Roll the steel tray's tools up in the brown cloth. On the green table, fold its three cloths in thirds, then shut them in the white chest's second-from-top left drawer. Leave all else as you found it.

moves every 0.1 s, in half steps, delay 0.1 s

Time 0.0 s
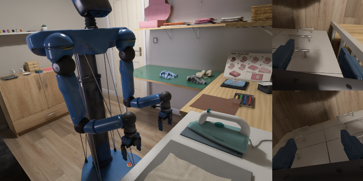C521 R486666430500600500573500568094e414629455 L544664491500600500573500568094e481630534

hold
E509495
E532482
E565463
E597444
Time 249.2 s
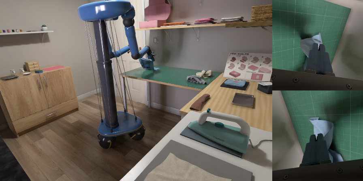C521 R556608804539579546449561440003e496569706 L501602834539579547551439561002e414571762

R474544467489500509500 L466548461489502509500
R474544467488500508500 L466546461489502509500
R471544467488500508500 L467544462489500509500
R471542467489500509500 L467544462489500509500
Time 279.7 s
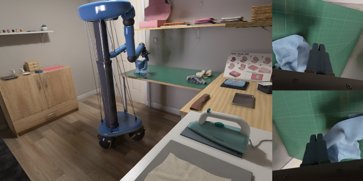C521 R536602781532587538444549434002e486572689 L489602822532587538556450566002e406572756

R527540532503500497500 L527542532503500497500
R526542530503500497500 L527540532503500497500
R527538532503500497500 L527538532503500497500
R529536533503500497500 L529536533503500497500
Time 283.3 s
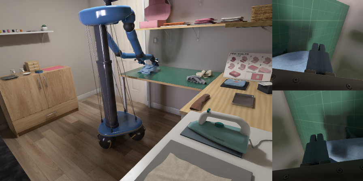C521 R574629826548567556456574449002e508569725 L527629866548567556543426551002e439569784

Re496546493 L500498500e493546495
Re496544495 Le496544495
Re497542497 Le497542497
Re497542497 Le497542497
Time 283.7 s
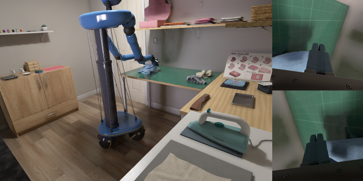C521 R574629826548567556457574449002e507579723 L527629866548567556543426551002e437579783

Re499542498 Le499542498
Re500540500 L500500500e500542500
Re500536500 Le500536500
R500500500e500530500 Le500530500
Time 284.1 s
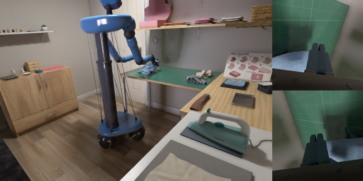C521 R574629826548567556457574449002e506588723 L527629866548567556543426551002e437589782

Re501524502 Le501526502
R500500500e501520502 L500500500e501520502
Re501514502 Le501514502
R500500500 L500500500
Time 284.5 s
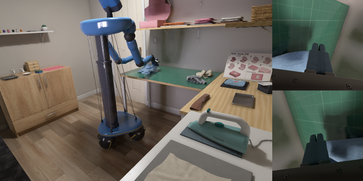C521 R574629826548567556457574449002e506594723 L527629866548567556543426551002e437594782

hold
hold
hold
R512504514502500499500 L512506514502500499500
R523510527503500497500 L523510527
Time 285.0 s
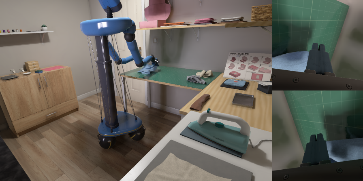C521 R575629826548567557457574449002e507594724 L527629866549567557543426551002e438594783

R529512533503500497500 L529510533503500497500
R529512533503500497500 L529512533503500497500
R527510532503500497500 L526510533503500497500
R526510530503500497500 L525508532503500497500
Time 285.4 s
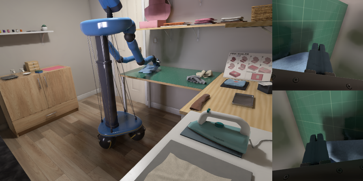C521 R580631832549565558458576450002e511590729 L533632873549565558542424550002e443590788

R526510530503500497500 L526510530503500497500
R527510532503500497500 L527510532503500497500
R529510533 L529510533503500497500
R526510530503500497500 L526510530503500497500
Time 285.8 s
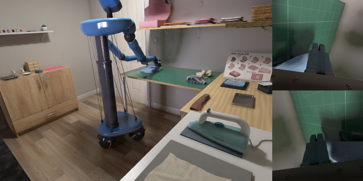C521 R586634839551563559459578452002e516582737 L539634880551563559541422548002e449582794

R514506517 L514506517
hold
R499496498
hold
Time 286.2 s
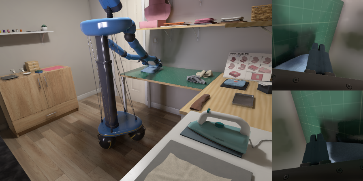C521 R590635844551561560460579453002e520574743 L542636884551562560540421547002e455575799

hold
hold
hold
R502500499
